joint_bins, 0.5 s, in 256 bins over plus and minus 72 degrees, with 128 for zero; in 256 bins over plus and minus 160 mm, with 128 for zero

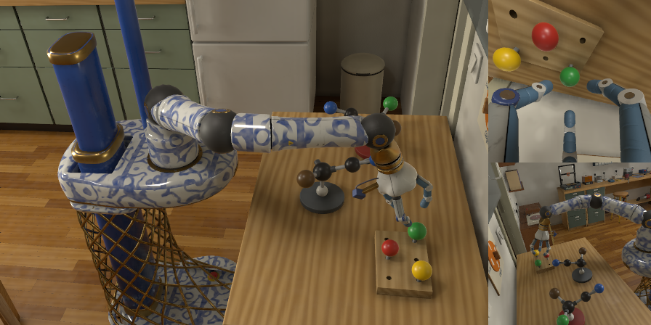R joints -125 -73 -100 66 -69 66 -71, 692 -204 136, 36 9 -93, 15 98 15, 55, tips 0 -35 146, 31 18 146, -30 18 147. Torso joints 538. Base. Camera 531 -1167 1001, -18 78 -60, 98 17 -7

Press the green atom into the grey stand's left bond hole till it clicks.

130 128 125 127 134 124 122 98 128 128 128 128 128 128 128 128 128 126 128 128 128
